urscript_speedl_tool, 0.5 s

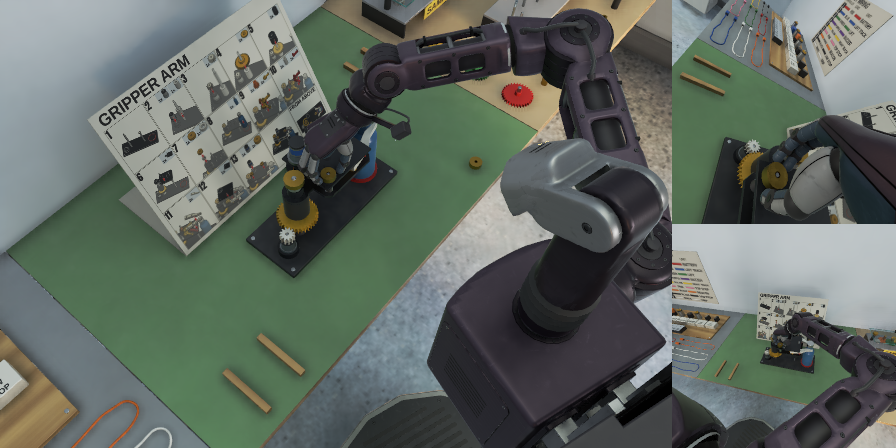R -13 845 627, 0 100 0, -92 0 -39, 27, tips 13 19 104, 20 59 105, 5 59 105, -8 34 55, -18 33 50. Base. Camera 1022, 0 85 53, 100 0 0

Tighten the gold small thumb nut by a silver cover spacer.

speedl(in_tool([-0.001, 0.002, -0.001, 0.00, 0.00, -0.98]), a=5)
rq_move(169)
set_thumb([0.000, 0.000, 0.000])
set_index([0.000, 0.000, 0.000])
set_middle([0.000, 0.000, 0.000])
set_ring([0.000, 0.000, 0.000])
set_little([0.000, 0.000, 0.000])
set_base([0.000, 0.000, 0.000])
